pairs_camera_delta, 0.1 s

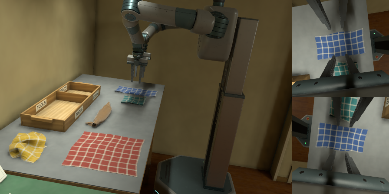R -47 -152 1915, -12 97 20, -99 -14 10, 39. L -65 -109 1792, -8 88 47, 99 14 -9, 39. Base. Camera 604, 10 -94 -34

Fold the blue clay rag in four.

R: position x=-2 y=+23 z=-2 rotation rx=+1.3 ry=+0.2 rz=+0.0 grip=+3 | L: position x=-2 y=+19 z=+7 rotation rx=-1.5 ry=-0.1 rz=-0.1 grip=+3 | base forward=+0 left=+0 turn_left=+0.0
